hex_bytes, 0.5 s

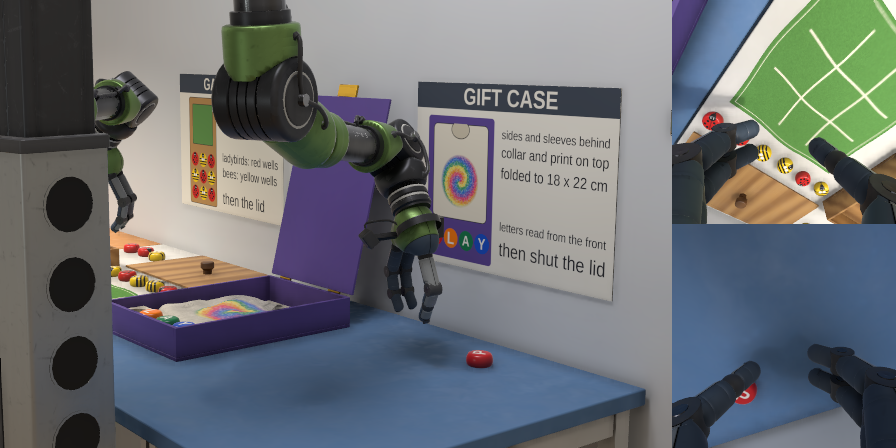R 119 368 1546, 2 99 12, -43 -10 90, 41, tips 0 -29 146, 12 29 147, -12 28 146. L -420 297 1902, 2 99 12, -95 -2 30, 43, tips 0 30 145, 12 -30 147, -12 -29 147. Base. Camera 454, 0 16 99, 100 0 0

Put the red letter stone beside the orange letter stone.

5D36358A88AB88C763AD4800800800800800800800800800800800800800800800A90800800800800800800800800800800800800
